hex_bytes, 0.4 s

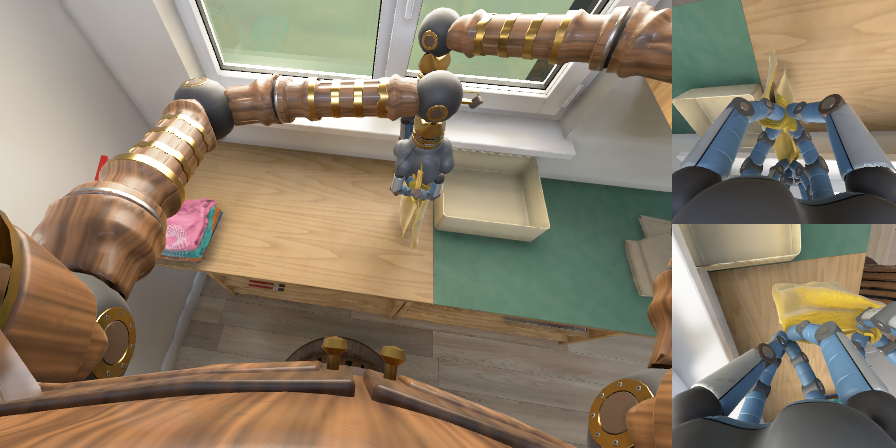R 222 625 571, 7 99 -13, -86 -1 -50, 0, tips 0 -5 181, 19 0 178, 1 11 177, -10 4 181. L 201 630 437, 11 99 3, -86 11 -50, 14, tips 0 18 175, 13 1 173, -1 -15 174, -14 2 173. Base. Camera 1772, 0 88 47, 100 0 0

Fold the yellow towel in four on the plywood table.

87574864F7BF78FB27FFF80080E7FF80380A80180380280180B8028016E385462981A7F7B37FFE800800800800800800800800800800800800800800800
